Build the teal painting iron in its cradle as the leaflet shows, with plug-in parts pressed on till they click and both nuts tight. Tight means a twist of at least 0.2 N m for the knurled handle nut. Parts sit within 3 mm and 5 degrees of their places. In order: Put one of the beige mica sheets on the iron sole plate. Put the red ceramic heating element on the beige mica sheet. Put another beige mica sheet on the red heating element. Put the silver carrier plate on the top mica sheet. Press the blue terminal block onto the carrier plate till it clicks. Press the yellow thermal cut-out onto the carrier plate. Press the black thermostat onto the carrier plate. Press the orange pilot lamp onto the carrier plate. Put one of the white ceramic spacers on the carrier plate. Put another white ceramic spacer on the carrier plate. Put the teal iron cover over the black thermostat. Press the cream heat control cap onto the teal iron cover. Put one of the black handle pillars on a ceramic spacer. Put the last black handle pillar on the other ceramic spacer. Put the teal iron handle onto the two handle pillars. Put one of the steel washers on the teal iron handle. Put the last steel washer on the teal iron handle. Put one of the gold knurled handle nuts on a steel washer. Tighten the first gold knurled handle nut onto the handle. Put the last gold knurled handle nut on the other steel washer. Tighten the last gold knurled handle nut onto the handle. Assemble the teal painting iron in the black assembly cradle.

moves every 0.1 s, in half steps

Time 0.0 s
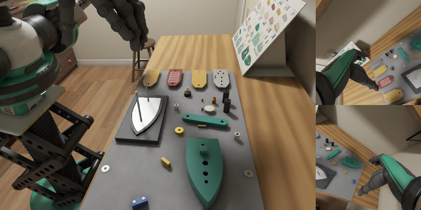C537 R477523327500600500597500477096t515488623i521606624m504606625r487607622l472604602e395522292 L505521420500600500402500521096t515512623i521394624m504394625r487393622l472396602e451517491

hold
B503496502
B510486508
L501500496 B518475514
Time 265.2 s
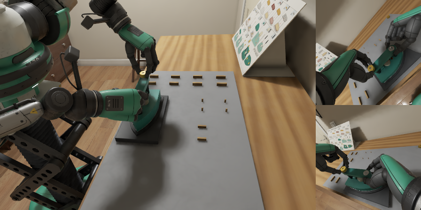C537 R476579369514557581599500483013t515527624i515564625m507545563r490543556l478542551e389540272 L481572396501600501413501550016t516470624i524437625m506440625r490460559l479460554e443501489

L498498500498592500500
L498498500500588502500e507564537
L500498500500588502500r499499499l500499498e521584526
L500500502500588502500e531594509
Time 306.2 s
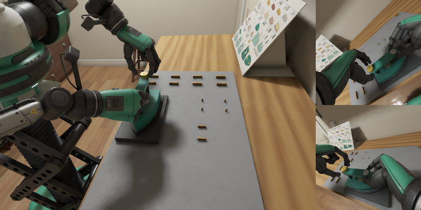C537 R476579369514557581599500483012t515527624i515564625m507545563r490543556l478542551e389540272 L480572395501600499403501525034t515477624i524429625m506429625r491460566l479461560e446502485

Rt503522493i504479493 L500500502502496500500
Rt503523492
Ri503478492 L500500500
hold
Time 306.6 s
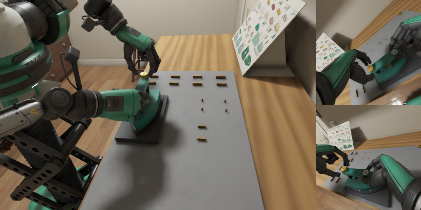C537 R476579369514557581598500483012t516528624i517565625m507545563r490543556l478542551e389540272 L481572396501600499403501523034t515477624i524429625m506429625r491460566l479461560e446502484

hold
hold
Rt503522493i504479492 L502502500t500498500i500502500m500503500
Rt503521494i504479493 L503504497t500493500i500507500m500508500
Lt500489500i500511500m500512500
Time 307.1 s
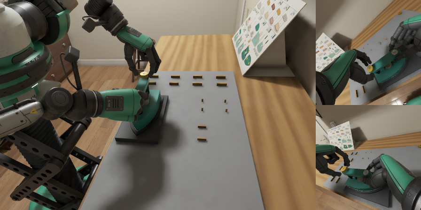C537 R476579369514557581599500483012t516528624i516565625m507545563r490543556l478542551e389540272 L481572395501600500403501523029t515475624i524431625m506432625r491460566l479461560e447502484

Rt502520494i502480493 Lt500490500i500511500m500505500
Ri502481493 Lt499500500i500504500m500501500
Rt502519494i502482494 Lt500496498m500505498
L500500500t501483494i499507497m499512495r499499498l500500498
Lt502475491i498511496m499515494r500500497l501500497
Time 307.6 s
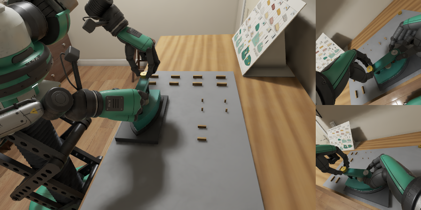C537 R476579369514557581599500483012t515527624i516565625m507545563r490543556l478542551e389540272 L481573395501600500403501523017t515470624i524439625m507437626r490460566l478461559e447502484

hold
Lr500500497l501499497
Lr500500497
L500498500500502500500l500500498
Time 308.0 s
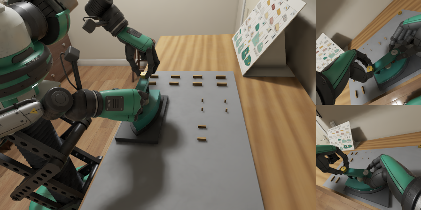C537 R476579369514557581599500483012t515527624i516565625m507545563r490543556l478542551e389540272 L481573395501600500403501523015t515469624i524440625m506437625r490460562l479460556e447502484

L500498500500516500500r500500497l500500498
L500498500500530500500
L498498500500532500500r500499497l500499498e490510525
L498498500500526500500
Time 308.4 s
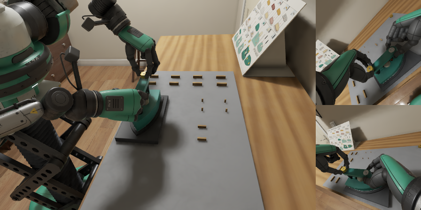C537 R476579369514557581599500483012t515527624i516565625m507545563r490543556l478542551e389540272 L481573395501600500408501539015t517469624i523440625m506438625r490460559l479460553e446504488

L498498500500536500500
L498498500500546500500t499478492r499499498l500499498
L500498500498534500500t498477491i498511496
L500498500498514500500t496474490i498513495m500513494
